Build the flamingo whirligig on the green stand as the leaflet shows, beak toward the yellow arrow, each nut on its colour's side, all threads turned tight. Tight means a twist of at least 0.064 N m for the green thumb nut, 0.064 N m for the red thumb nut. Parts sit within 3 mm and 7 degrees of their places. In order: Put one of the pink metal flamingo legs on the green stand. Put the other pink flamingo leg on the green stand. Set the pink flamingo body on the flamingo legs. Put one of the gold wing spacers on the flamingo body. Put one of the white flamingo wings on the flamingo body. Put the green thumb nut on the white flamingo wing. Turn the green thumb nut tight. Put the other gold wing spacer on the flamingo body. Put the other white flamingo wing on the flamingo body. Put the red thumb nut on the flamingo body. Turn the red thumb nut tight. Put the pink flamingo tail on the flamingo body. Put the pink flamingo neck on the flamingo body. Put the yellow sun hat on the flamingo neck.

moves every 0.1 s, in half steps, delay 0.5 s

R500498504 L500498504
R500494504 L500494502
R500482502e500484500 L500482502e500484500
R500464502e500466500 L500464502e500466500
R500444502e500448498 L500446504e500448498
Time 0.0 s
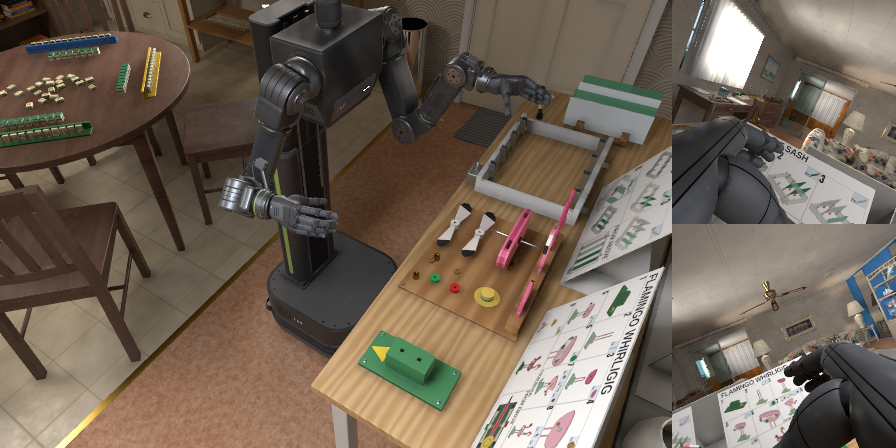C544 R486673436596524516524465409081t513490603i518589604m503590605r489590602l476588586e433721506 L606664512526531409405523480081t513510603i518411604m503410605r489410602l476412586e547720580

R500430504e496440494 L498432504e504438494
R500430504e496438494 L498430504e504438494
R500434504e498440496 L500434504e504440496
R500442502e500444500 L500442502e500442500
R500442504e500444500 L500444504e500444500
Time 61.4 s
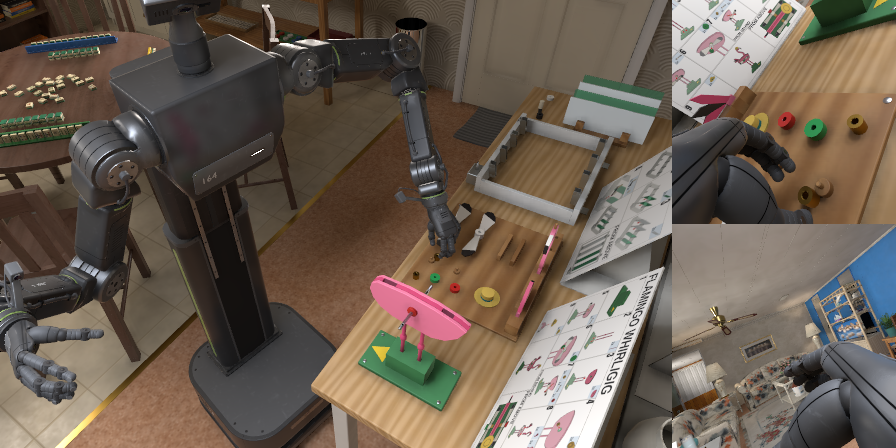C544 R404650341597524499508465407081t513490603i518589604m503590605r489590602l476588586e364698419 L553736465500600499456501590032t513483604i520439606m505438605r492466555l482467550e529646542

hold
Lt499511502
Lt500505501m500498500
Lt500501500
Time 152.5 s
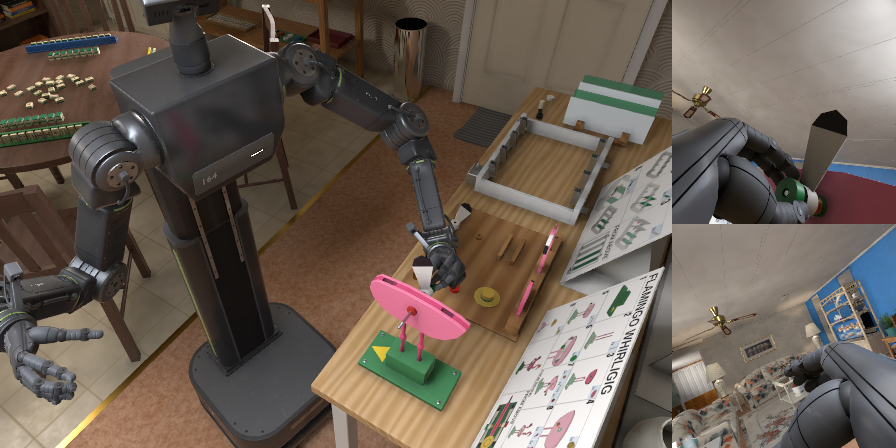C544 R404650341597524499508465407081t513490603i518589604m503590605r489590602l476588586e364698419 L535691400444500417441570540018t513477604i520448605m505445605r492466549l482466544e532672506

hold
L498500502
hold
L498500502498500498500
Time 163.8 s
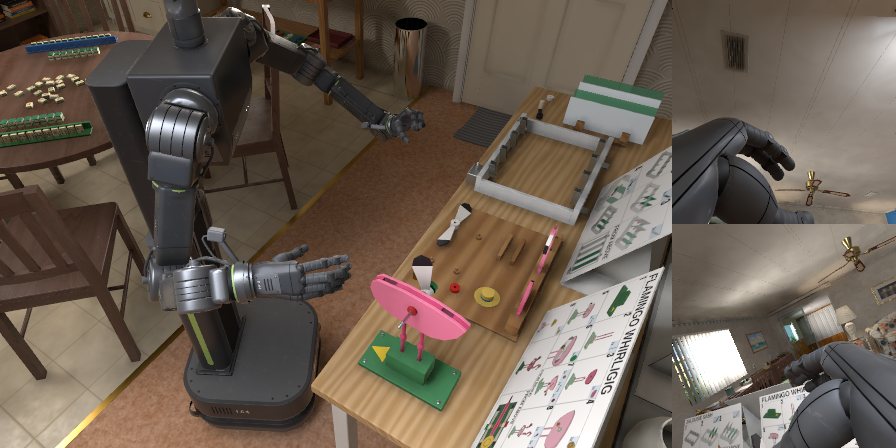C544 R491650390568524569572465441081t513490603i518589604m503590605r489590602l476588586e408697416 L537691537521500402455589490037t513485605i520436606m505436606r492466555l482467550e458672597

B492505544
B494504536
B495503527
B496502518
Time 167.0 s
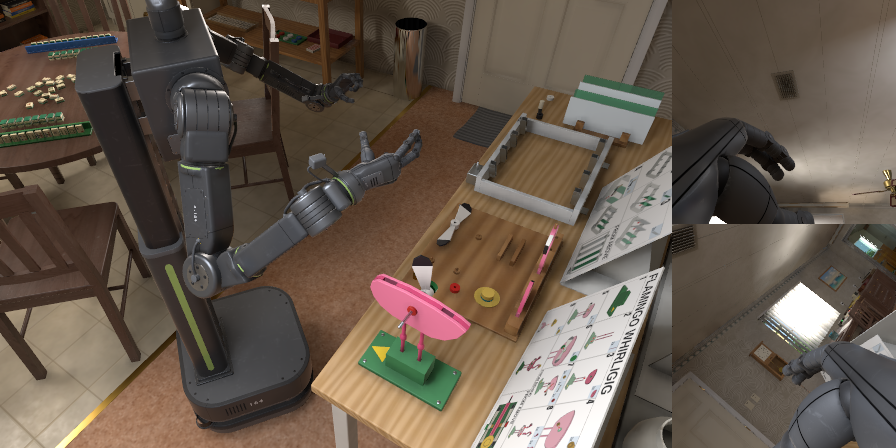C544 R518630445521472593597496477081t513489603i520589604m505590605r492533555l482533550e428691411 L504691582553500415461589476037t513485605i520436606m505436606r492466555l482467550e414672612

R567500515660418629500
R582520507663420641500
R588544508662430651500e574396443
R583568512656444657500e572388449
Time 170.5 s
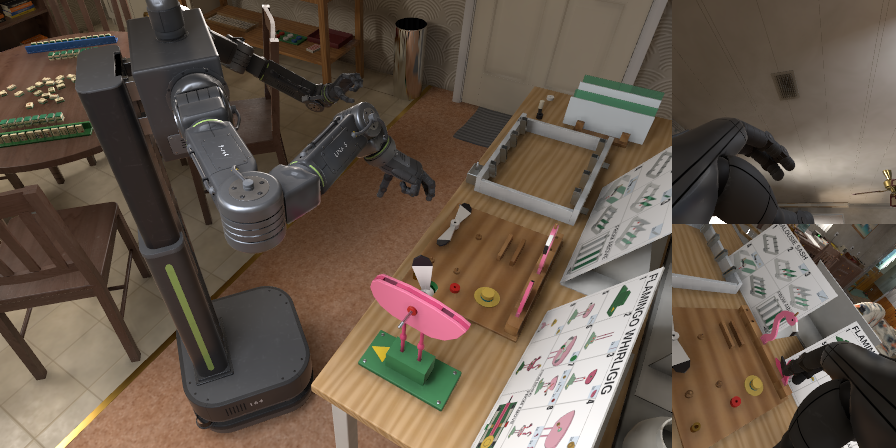C544 R526673445500600500600500493081t513492604i520584605m505587605r492533555l482533550e461626383 L504691582553500415461589476037t513485605i520436606m505436606r492466555l482467550e414672612

R523630510t500510500i500495500m500493500
R525630518500500498500t500503500i500496500m500495500
R525628522498502498500t500503500m500496500
R524628524496502498500t500507499i500494499m500495499
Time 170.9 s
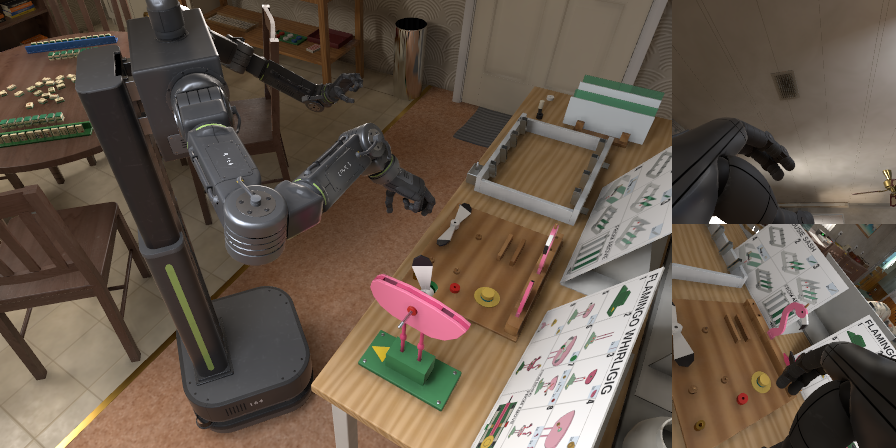C544 R528685444499600501600501494054t513506605i520570606m505573605r492533555l482533550e461632383 L504691582553500415461589476037t513485605i520436606m505436606r492466555l482467550e414672612

R522626526496504498500t500501500i500499500m500498500
R519618521496504498500t500501500
R511602515t500498500
R503578508
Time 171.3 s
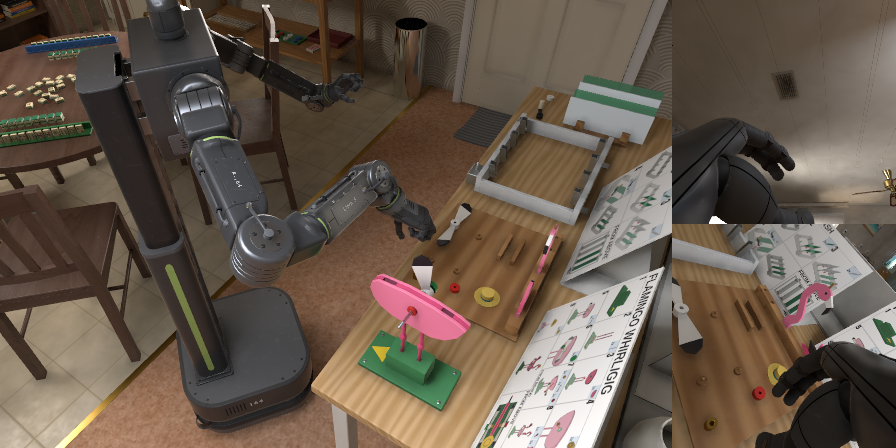C544 R533708445499600502600501495032t513517605i520560606m505562605r492533555l482533550e460656389 L504691582553500415461589476037t513485605i520436606m505436606r492466555l482467550e414672612

R500546504498500498500
hold
hold
hold
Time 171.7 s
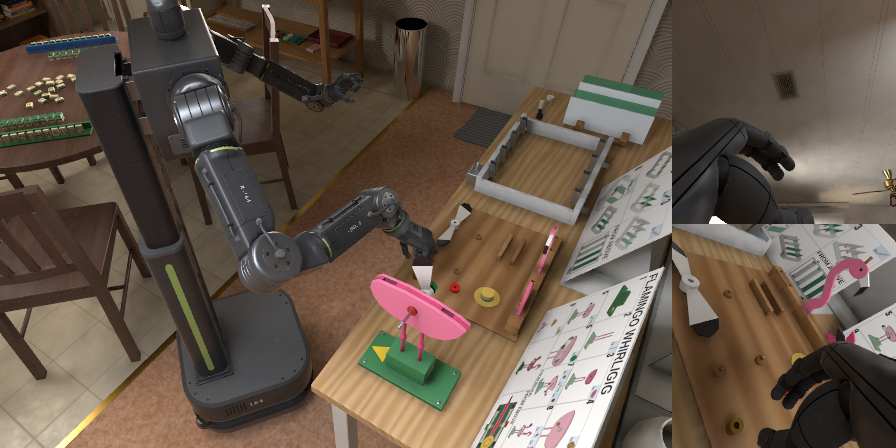C544 R537728449500600500600501493026t513520604i520558606m505559605r492533555l482533550e460671398 L505691582553500415461589476037t513485605i520436606m505436606r492466555l482467550e414672612

hold
hold
hold
R498496500
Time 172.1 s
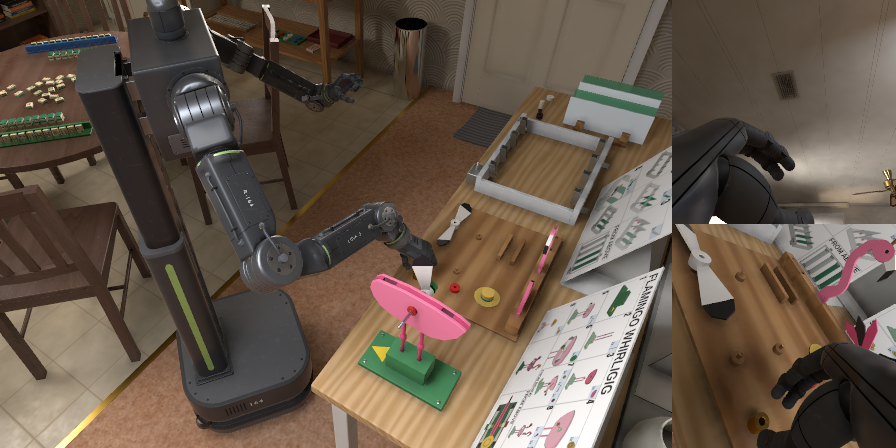C544 R537736450500600500600500493027t513519604i520559606m505559605r492533555l482533550e460674401 L504691582553500415461589476037t513485605i520436606m505436606r492466555l482467550e414672612

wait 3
R498510498
R498524498
R498532498500500502500
R498532498
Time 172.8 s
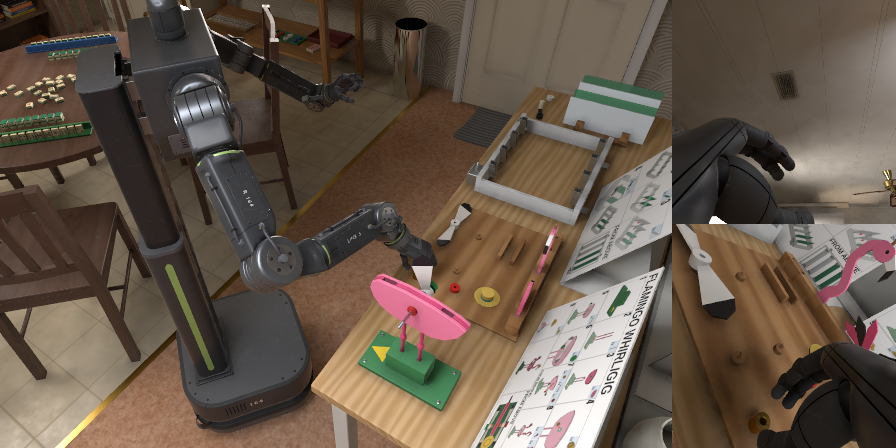C544 R537736450500600499600500493027t513519604i520559606m505559605r492533555l482533550e460674401 L504691582553500415461589476037t513485605i520436606m505436606r492466555l482467550e414672612

R498526500
R498520500
R498512500
R498506500
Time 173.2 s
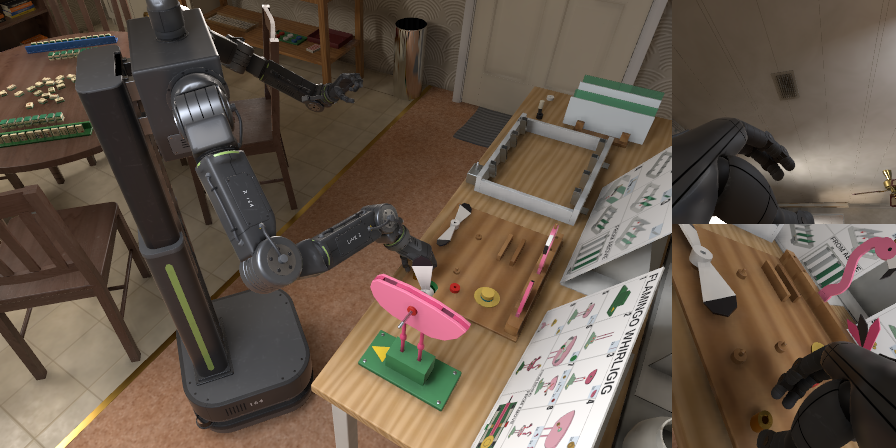C544 R537739449500600499600500493027t513519604i520559606m505559605r492533555l482533550e459675401 L504691582553500415461589476037t513485605i520436606m505436606r492466555l482467550e414672612

hold
hold
hold
Rt500505500i500494500m500495500
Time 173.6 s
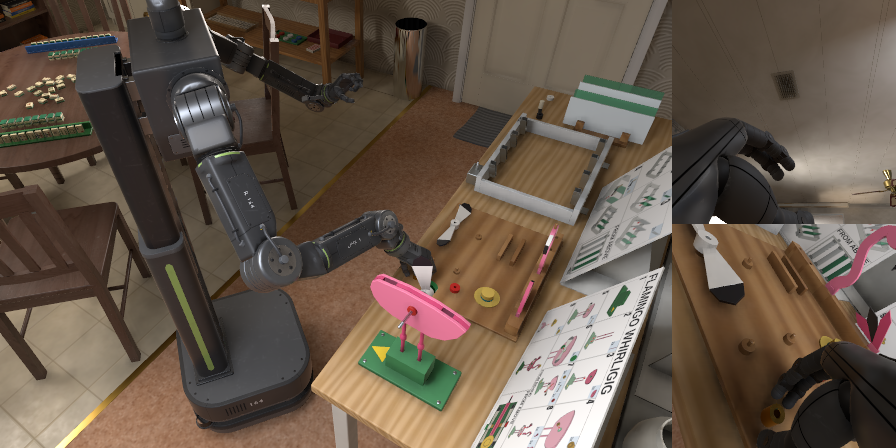C544 R537742449499600499600501493027t513519604i520559606m505559605r492533555l482533550e459677403 L504691582553500415461589476037t513485605i520436606m505436606r492466555l482467550e414672612

hold
Ri500494500m500495500
Rt500504501i500494500m500495500
Rt500503500i500494500m500495500
Rt500504500i500493500m500495500
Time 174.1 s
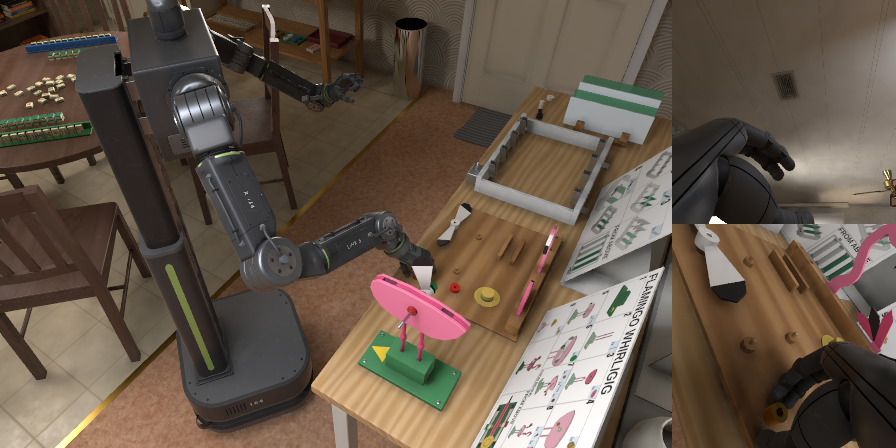C544 R537743449499600499600501493025t513520604i520558606m505558605r492533555l482533550e459677403 L504691582553500415461589476037t513485605i520436606m505436606r492466555l482467550e414672612

Rt500506500i500493500m500494500
Rt500501499i500497499m500499499
Rt500506498i499497498m500498498r500500499
Rt501511496i498495497m500496497r500500497l501500498
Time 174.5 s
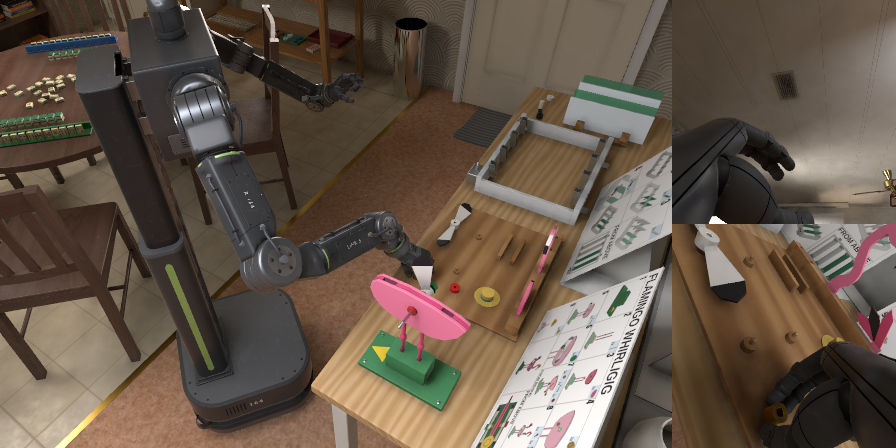C544 R537743449499600499600501493013t513525605i520550606m505551606r492533555l482533550e459677403 L504691582553500415461589476037t513485605i520436606m505436606r492466555l482467550e414672612

hold
Rt502511497i499495498m500495499
Ri499494498r500500498l501500498
Rr500500498
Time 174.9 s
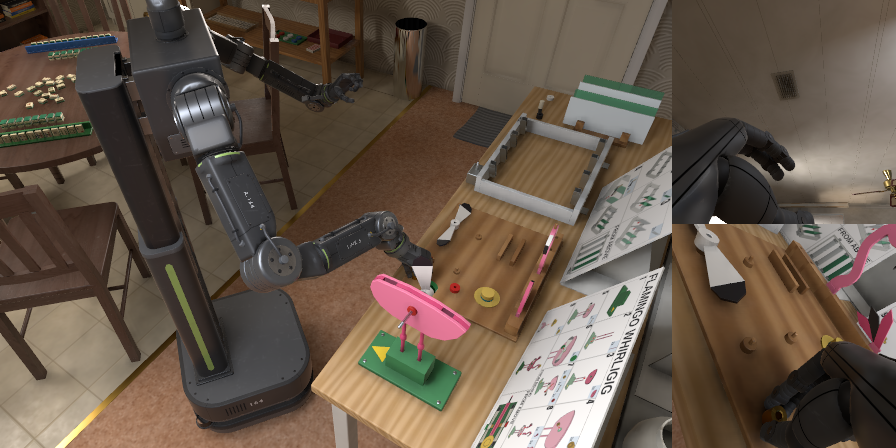C544 R537743449499600499600501493010t512525605i520546607m505549605r492533555l482533550e459677403 L504691582553500415461589476037t513485605i520436606m505436606r492466555l482467550e414672612

hold
Rr500500498l500500498
R498494500
R498474500
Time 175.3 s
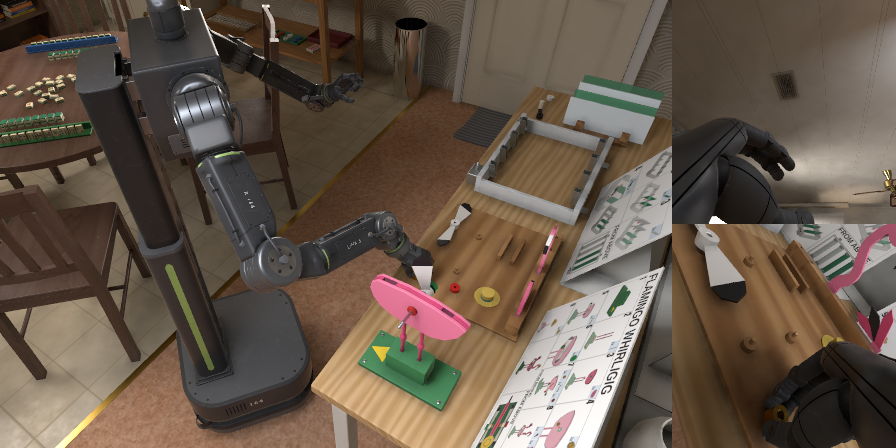C544 R537743449499600499600501493008t512527604i520547606m505549605r492533553l482533548e459677403 L504691582553500415461589476037t513485605i520436606m505436606r492466555l482467550e414672612

R498452498502502498500r500501498l500501498
R493442489509508491500
R485446479517514483500
R476462472526520476500
R470474470532522474500m499495497r500501499l500501499
